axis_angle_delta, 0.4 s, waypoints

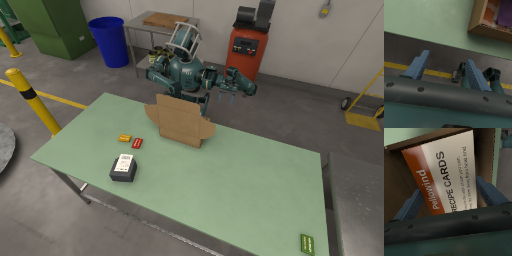R 481 119 981, 1 0 -100, -100 0 -1, 99. L 277 396 1012, 37 1 -93, 0 -100 -1, 70. Base. Camera 1321 526 1857, -64 -22 -74, -36 93 2

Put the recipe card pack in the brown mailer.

right position: 0.0 0.0 0.0; gripper: 9.0
left position: 0.0 0.0 0.0
base: 0.0 0.9 0.0
